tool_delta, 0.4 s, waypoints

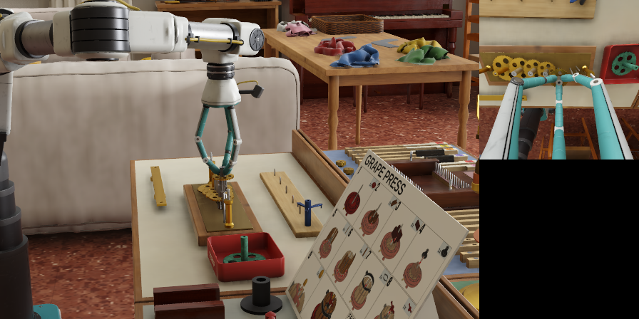R -45 478 1698, 0 100 0, -36 0 -93, 9, tips 0 -11 199, 9 5 200, -10 6 200. Camera 616, 0 26 97, 100 2 0

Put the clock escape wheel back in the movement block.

R500499515500500500491t500505498i489494496m510495496
